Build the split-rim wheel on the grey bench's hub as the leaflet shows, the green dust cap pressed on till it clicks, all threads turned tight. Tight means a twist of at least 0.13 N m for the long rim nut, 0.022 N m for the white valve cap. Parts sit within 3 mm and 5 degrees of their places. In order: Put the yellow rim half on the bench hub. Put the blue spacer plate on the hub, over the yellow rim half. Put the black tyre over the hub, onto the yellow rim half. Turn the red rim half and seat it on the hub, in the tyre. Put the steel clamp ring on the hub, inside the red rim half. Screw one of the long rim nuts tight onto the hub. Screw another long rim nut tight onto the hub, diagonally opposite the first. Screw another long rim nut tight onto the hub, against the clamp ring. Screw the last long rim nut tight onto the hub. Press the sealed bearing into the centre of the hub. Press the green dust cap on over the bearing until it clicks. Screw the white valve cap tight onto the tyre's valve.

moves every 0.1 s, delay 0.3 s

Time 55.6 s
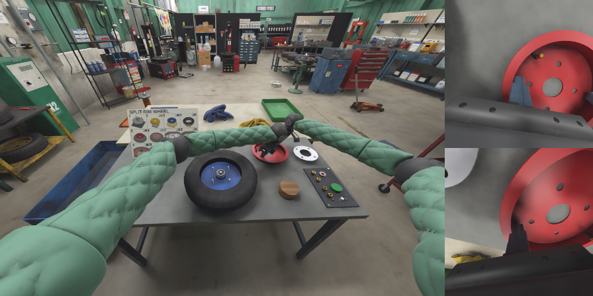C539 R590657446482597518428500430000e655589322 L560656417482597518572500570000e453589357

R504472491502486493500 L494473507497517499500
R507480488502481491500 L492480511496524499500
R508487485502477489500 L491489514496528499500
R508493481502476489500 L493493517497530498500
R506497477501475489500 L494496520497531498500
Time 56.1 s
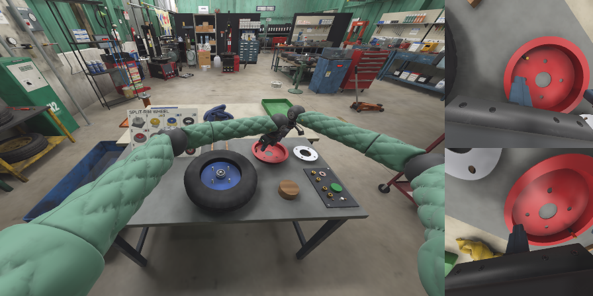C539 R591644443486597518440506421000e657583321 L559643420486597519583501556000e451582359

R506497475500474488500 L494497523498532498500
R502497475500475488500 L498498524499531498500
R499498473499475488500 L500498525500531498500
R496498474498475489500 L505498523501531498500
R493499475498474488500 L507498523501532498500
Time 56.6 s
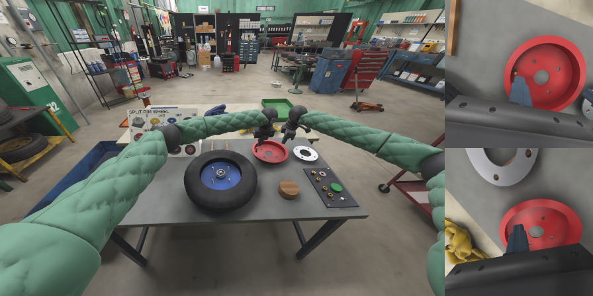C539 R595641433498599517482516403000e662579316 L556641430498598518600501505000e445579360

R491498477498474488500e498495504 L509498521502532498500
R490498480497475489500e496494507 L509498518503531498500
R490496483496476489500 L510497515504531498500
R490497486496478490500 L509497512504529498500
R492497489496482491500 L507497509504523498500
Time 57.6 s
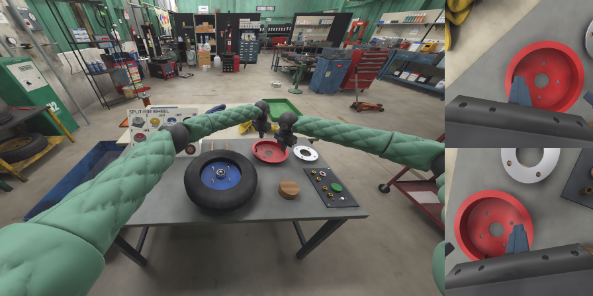C539 R589641415521597516559500420000e664572315 L564640448520597515561500421000e453578359

hold
hold
L498498499
R498498499
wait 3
R499506499 L499506497
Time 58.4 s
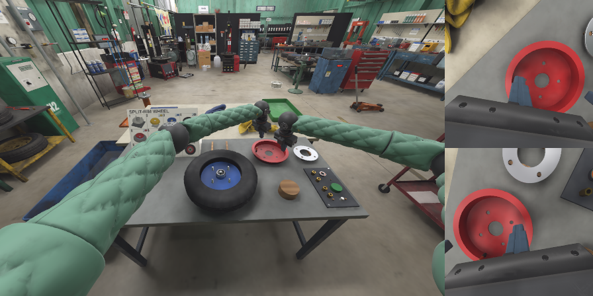C539 R589641415520597515560500420000e664572315 L564640448521597515560500420000e453578359

R498515499 L499516497
R497524499 L499524496
R497526500 L499525497
R499527499 L499525498
R500522498 L499522499
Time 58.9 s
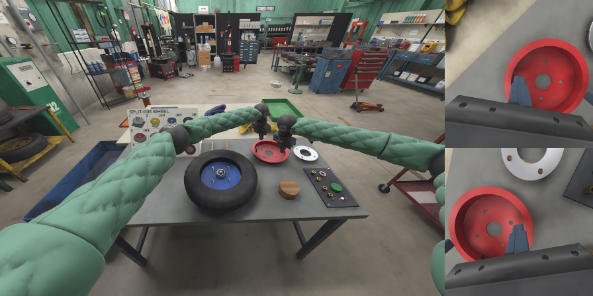C539 R588645415520597515560500420000e664574316 L564645448521597515560500420000e453580359

R501515496 L497515500
R502508494 L495508503
R503502494 L494502504
R503499494 L495499504
R502497495
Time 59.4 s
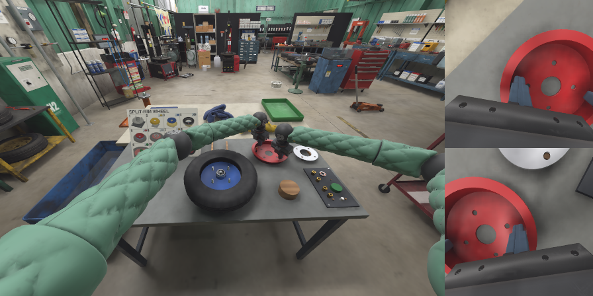C539 R588657414520597515560500420000e662578316 L563656448520597515560500420000e455586357

R502497496500500499500 L496497502
R501493496 L495493502
R501488497 L495488503
R501486497 L495485503
R501487496 L495486502
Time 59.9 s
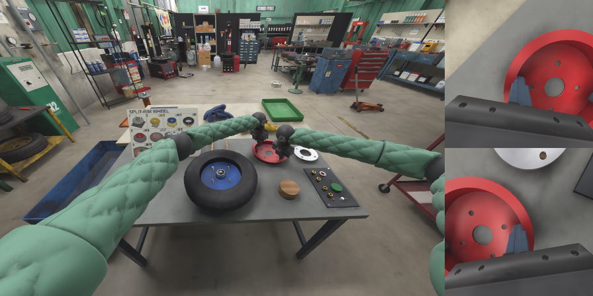C539 R589657413520597516560501420000e664579314 L563657448521597515560499420000e455586357

R501491496 L495490502
R501494497
R501497497 L495496503
hold
R501496496 L495494502
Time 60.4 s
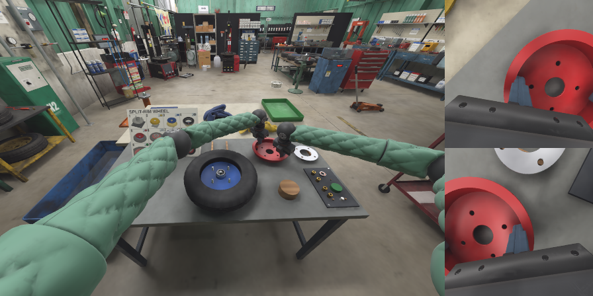C539 R589653413520597516560501420000e664577314 L563653448521597515560499420000e454584358

R500489495 L493487500
R498480495499498499500 L490478498501498501500
R496469493499495499500 L484468494501495501500
R493463491500493500500 L479463490501492500500
R489460489500490500500e502487500 L471460484501489500500
R486463487499488499500e500486503 L466462479501487501500
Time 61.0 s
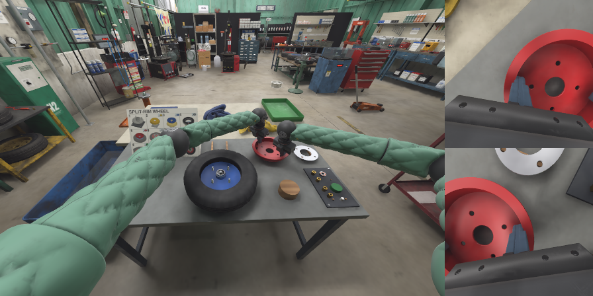C539 R589650413520597516561501421000e664576314 L562650448521597515561499420000e452583358

R484466486499485499500 L461465474501485501500
R482470485499484499500 L459471471501484501500e458494499
R480476486499483499500 L457476469501482501500
R478481485499482499500 L456482466500481500500
R477488485500482499500 L456488465500481500500
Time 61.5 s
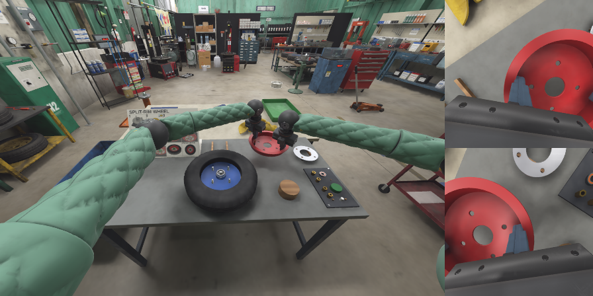C539 R583633408517597520575501434000e667569313 L550633438518597519574499433000e431575360

R476492486500482500500 L456492464500481501500
R475495487499481500500 L456495463500481502500
R475496487499481499500 L457496462500481501500
R474497487500482499500 L459497462500481501500
R473497488500482499500 L459497461500481501500
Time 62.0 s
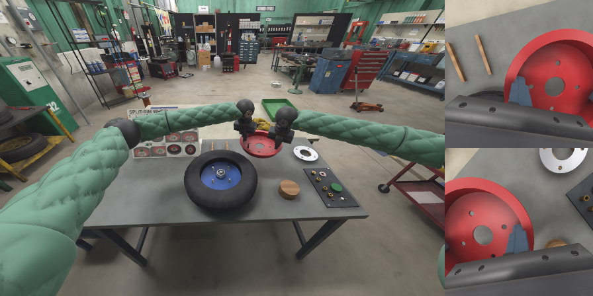C539 R571626403510596524591501459000e667567314 L531626420512596524591499459000e407573357

R472497488500481499500 L460498461500481502500
R472497489500482499500 L461498461500481502500
R471497489500482499500 L463498460500480501500
R471497489500482499500 L464498460500481501500
R469498489500481499500e484501517 L464498459500481501500
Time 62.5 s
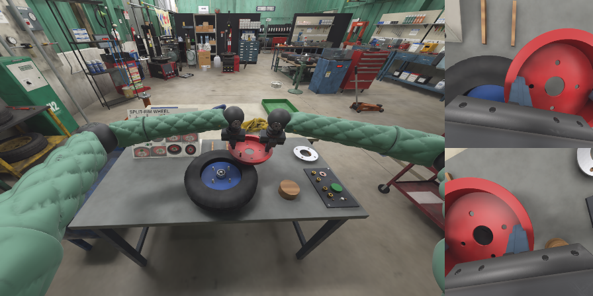C539 R556626397501597526600501491000e664568318 L512625401504597526600499490000e389575351

R468498489500482499500e485499517 L465498460499481502500
R467498489500482499500e483501518 L466499460499480502500
R467498489501482499500 L468500460499481501500
R467500490501482499500 L470501461500482501500
R468501490501483499500 L472503462499483502500
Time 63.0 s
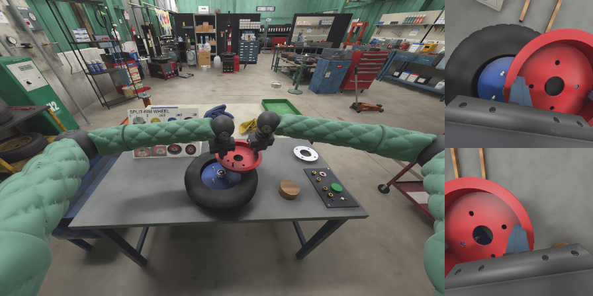C539 R540626392493597525597501524000e658568325 L497625381495597526597499523000e376578345

R471504491501485499500 L475505466499484502500e486500491
R475506493501487499500 L479507470499486501500e487487494
R481506495501490499500 L483507476499489501500e488487495
R488504497501493499500 L487505482499493501500e491496495
R495501499 L491502488499496501500
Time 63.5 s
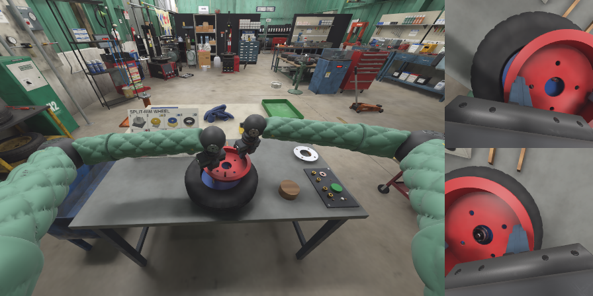C539 R523628386486597522586501551000e650571333 L485627364488597523586499551000e367581339

R500499501
hold
hold
R503497503 L497499497
R504498504501500499500
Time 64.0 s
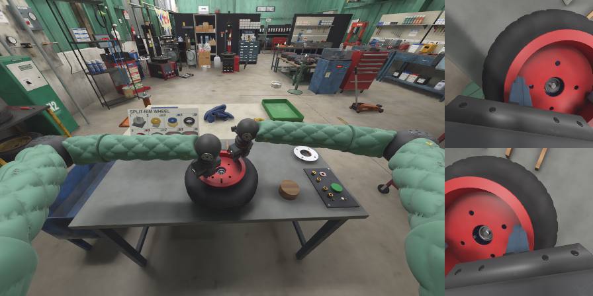C539 R516631384484597520579501561000e645572337 L481630357486597521580498560000e363578337

R504499504 L498501498
R505502504 L498503498
R504506503 L497507497
R504510502 L497511497
R503512502 L496513497
R503513502 L496513497
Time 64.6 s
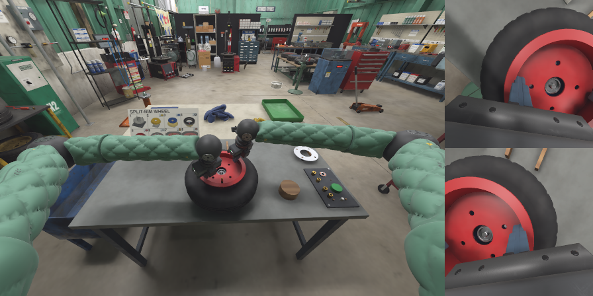C539 R516632384483597520579501561000e645573336 L481632358486597521580499560000e364578337

R503511502 L496512496
R503508502 L496510496
R503503502
hold
hold
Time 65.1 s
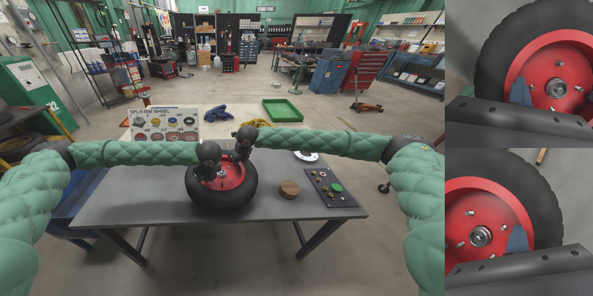C539 R516639384483597520579501561000e645576336 L481639358486597521580499560000e364582336

R502500502 L498500498
R500499500 L499500499
R498497499 L501498500
R496493497 L503493502
R496483496 L504484502
R498474497 L502475501
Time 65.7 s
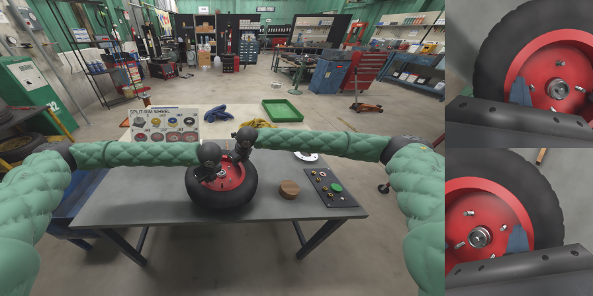C539 R516640385484597520579500561000e645577336 L481639358485597521580499560000e364583337

R504467501500502500500 L497468500500501500500e496482502
R512466505500505500500 L491465499499502499500
R525470511500508499500 L484470499498505498500
R535478516501511498540 L479479499498507496540
R542487520501513499540e519490484 L474487500497508495540
